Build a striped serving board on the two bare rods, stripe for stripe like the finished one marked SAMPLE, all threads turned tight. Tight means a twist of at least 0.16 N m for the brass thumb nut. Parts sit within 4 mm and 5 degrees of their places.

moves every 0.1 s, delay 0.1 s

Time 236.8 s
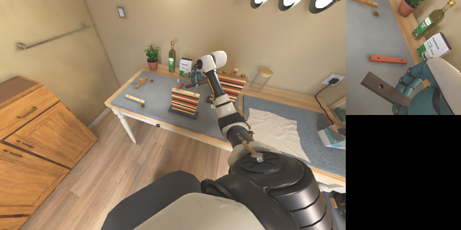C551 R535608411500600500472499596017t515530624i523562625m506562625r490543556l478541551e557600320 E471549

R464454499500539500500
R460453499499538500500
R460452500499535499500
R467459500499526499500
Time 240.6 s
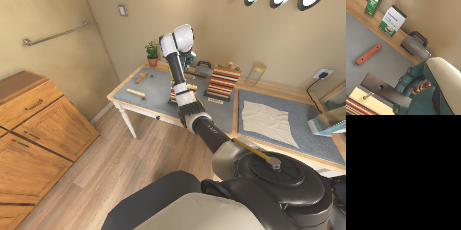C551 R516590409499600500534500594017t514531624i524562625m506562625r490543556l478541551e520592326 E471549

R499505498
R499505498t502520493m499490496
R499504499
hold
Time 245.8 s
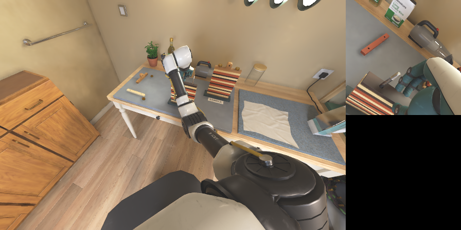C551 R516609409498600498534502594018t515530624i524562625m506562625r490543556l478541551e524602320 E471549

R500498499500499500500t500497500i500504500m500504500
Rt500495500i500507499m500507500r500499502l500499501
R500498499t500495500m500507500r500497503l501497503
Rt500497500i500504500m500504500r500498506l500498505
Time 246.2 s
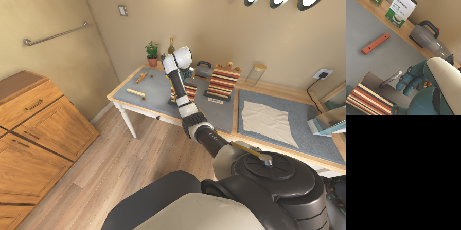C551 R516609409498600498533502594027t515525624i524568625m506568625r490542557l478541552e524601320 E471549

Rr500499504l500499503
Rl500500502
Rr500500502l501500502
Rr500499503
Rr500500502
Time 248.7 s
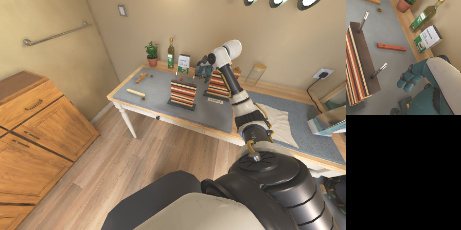C551 R551605402501600500455501589035t515522624i524571625m507572625r490540566l479539560e585589311 E471549

R527546492500480501500
R519532495500486501500
R510516497
hold
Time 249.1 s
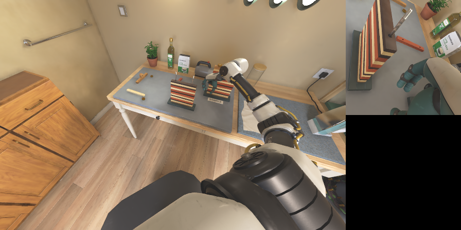C551 R559619400500600500438500578035t515522624i524571625m507572625r490540566l479539560e594584305 E471549

hold
hold
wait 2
R499499499500499500500
hold
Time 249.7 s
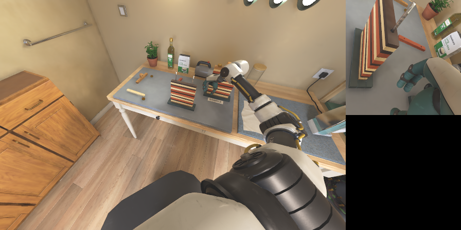C551 R559620400500600500438500578035t515522624i524571625m507572625r490540566l479539560e595584305 E471549

R499499499
hold
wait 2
B502498502
B507491510
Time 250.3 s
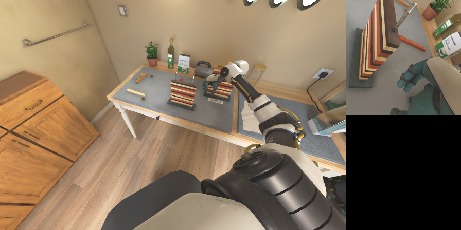C550 R559620400500600500437500578035t515522624i524571625m507572625r490540566l479539560e594584305 E471549

B516481520
B524471530
B532463539
B538457546
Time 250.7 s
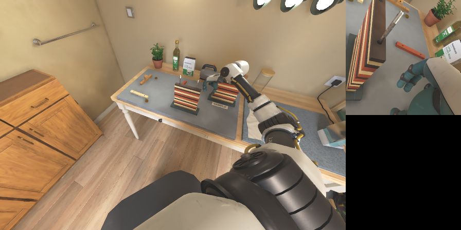C550 R560620401500600500437500578035t515522624i524571625m507572625r490540566l479539560e594585307 E471549

B542453551
B544452554
B544452554
B542453551
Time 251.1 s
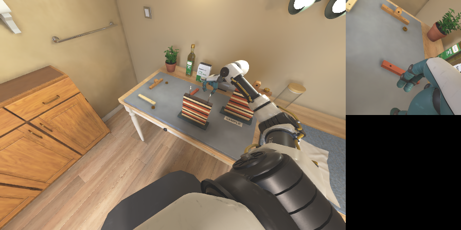C551 R559620400500600500437500578035t515522624i524571625m507572625r490540566l479539560e594584305 E471549

B537458546
B531464539
B524472530
B517481521
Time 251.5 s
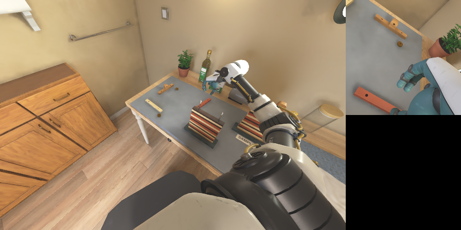C551 R559620399500600500437500578035t515522624i524571625m507572625r490540566l479539560e594584303 E471549

B508491511
hold
hold
hold
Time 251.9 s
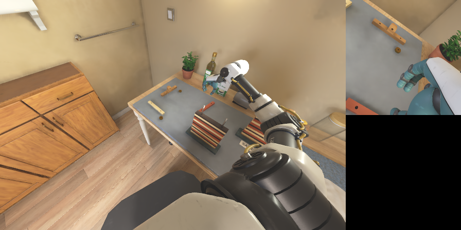C551 R559619399500600500437500578035t515522624i524571625m507572625r490540566l479539560e595584305 E471549

hold
hold
hold
hold
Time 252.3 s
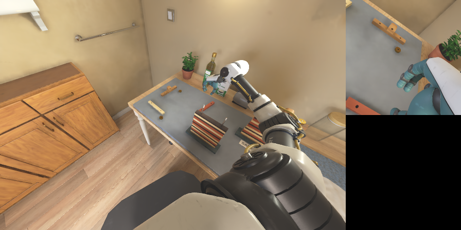C551 R559620400500600500437500578035t515522624i524571625m507572625r490540566l479539560e594584305 E471549

hold
hold
hold
R501512498
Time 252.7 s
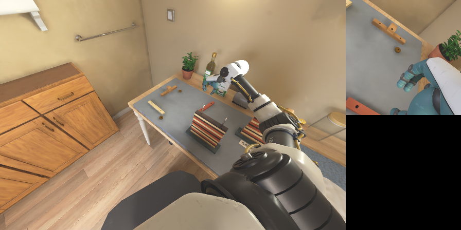C551 R559620400500600500437500578035t515522624i524571625m507572625r490540566l479539560e594584305 E471549

R503528497
R505550495500501500500
R506559495
R505556494500501500500
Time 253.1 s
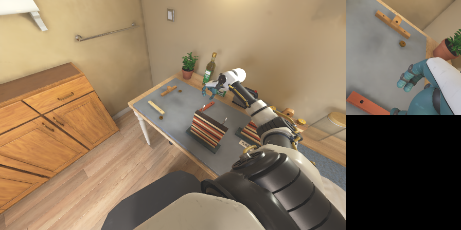C551 R561636399500600500438500578035t515522624i524571625m507572625r490540566l479539560e593591302 E471549

R503540496
R501521497
hold
hold
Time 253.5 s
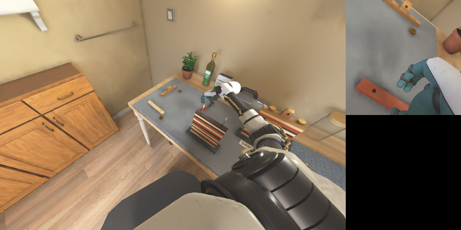C551 R562648398500600500438500579035t515522624i524571625m507572625r490540566l479539560e590597300 E471549

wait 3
R500497499
R500497500
hold
hold
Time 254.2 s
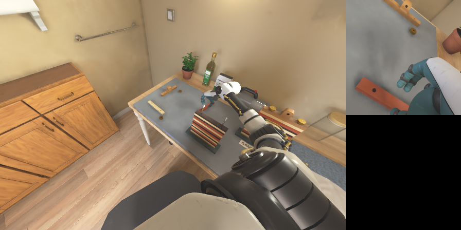C551 R562647398500600500438500579035t515522624i524571625m507572625r490540566l479539560e589597301 E471549

hold
R498505499
R497512499
R497517499
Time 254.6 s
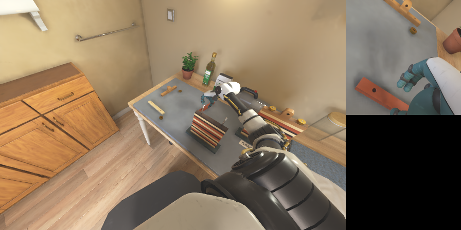C551 R562650398500600500438500579035t515522624i524571625m507572625r490540566l479539560e588598301 E471549

R498515500t500505500i500494500m500495500
R499513499i500490500m500489500
R499509499t500505500i500495500
R500505498t500504500i500495500m499495500
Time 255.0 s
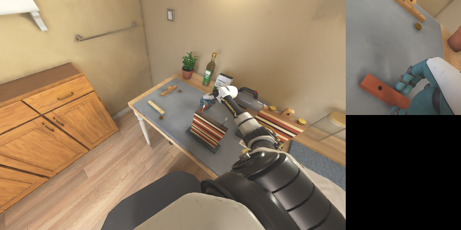C551 R562656398500600500438500579022t515527624i524564625m507563625r490540566l479539560e585601301 E471549

Rt500504500m499498500
Rt500503499
Rt501511497i499495498m500494498r500501498l500500498
Rt501518494i498491497m500490496r500500497l501500497
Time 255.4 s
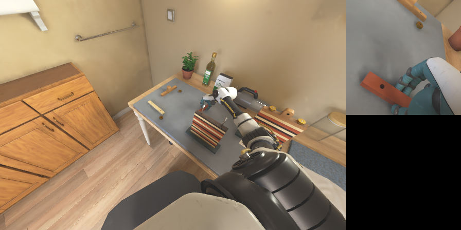C551 R562656398500600500438500579019t515529624i524562626m506562625r490540566l479539559e585601301 E471549

Rt502520493i498491496m500490495
R499498499t502520494i499490497m499489496r500500497l501501497
Rr500500497
Rm499489496r500500497l500500498
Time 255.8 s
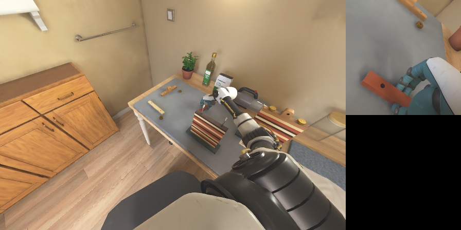C551 R562657398500600500438500579017t515529624i524561625m506561625r490540562l479540555e585602301 E471549

Rt501520494r500500497l500500498
hold
R499492499r500501497l500501498
R499481499
R503464501500503500500
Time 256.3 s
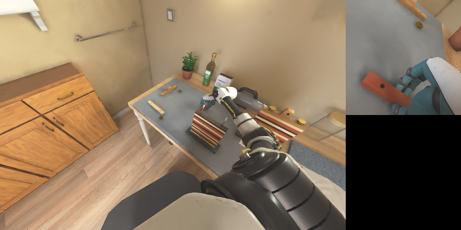C551 R561655398500600500438500579017t515529624i524561625m506561625r490541558l479540553e586600301 E471549

R509448504500508500500t501520493r499501498l500501499
R515436508500514500500
R519433511500518500500
R522432513500520500500m500489495r500502499l500501499
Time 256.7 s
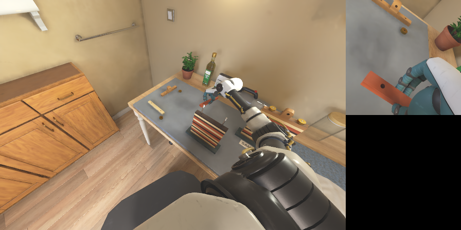C551 R565636401500600500448500586017t515530624i524561625m506561625r490542556l478541552e594589302 E471549

R524432514500521500500
R524432514500522500500
R523433514500522500500
R522433513500521499500
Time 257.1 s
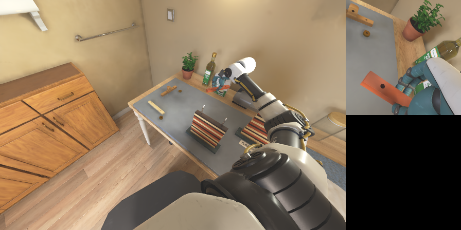C551 R575611406499600500474500597017t515530624i524561625m506561625r490543556l478542551e596579307 E471549

R521435512500519499500
R517444510500516500500
R512458507500512500500
R506474503500507499500
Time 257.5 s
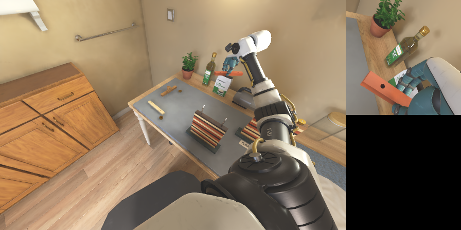C551 R583588411499600500498500600017t515530624i524561625m506561625r490543556l478542551e585578317 E471549

R502487500500503499500
R501495499
hold
hold
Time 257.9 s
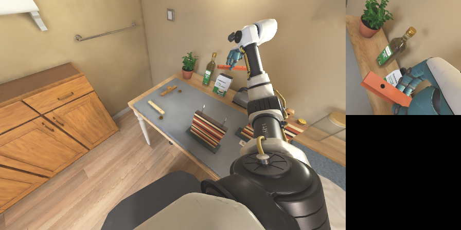C551 R584583412500600500503500600017t515530624i524561625m506561625r490543556l478542551e583577319 E471549

hold
hold
R498498498
R498498497
hold
